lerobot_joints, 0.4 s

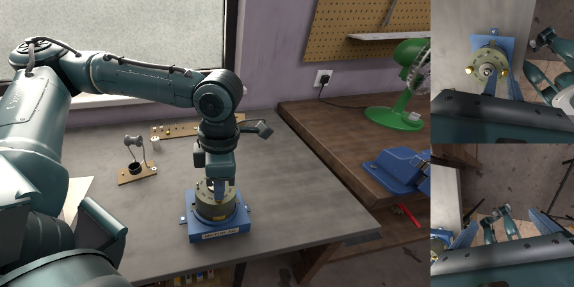R joints 110 65 -85 122 -71 104 -98, 351 -261 233, 1 0 -100, -37 -93 0, 110. L joints 110 56 -100 133 102 -87 -158, 325 187 150, 1 -1 -100, -81 -59 0, 21. Torso joints 382. Base. Camera 102 48 473, 66 44 -61, 55 -83 0
{"right_j1.pos": 109.7, "right_j2.pos": 65.1, "right_j3.pos": -84.9, "right_j4.pos": 122.3, "right_j5.pos": -70.6, "right_j6.pos": 104.4, "right_j7.pos": -98.1, "right_grip.pos": 100, "left_j1.pos": 109.8, "left_j2.pos": 55.8, "left_j3.pos": -100.2, "left_j4.pos": 132.9, "left_j5.pos": 101.9, "left_j6.pos": -86.7, "left_j7.pos": -158.3, "left_grip.pos": 19, "t1.pos": 382.3, "forward.pos": 0.0, "left.pos": 0.0, "turn_left.pos": 0.0}

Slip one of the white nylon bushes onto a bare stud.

{"right_j1.pos": 109.7, "right_j2.pos": 65.1, "right_j3.pos": -84.9, "right_j4.pos": 122.2, "right_j5.pos": -70.5, "right_j6.pos": 104.5, "right_j7.pos": -98.1, "right_grip.pos": 100, "left_j1.pos": 111.7, "left_j2.pos": 62.9, "left_j3.pos": -101.5, "left_j4.pos": 121.7, "left_j5.pos": 100.4, "left_j6.pos": -85.4, "left_j7.pos": -162.5, "left_grip.pos": 19, "t1.pos": 381.7, "forward.pos": 0.0, "left.pos": 0.0, "turn_left.pos": 0.0}
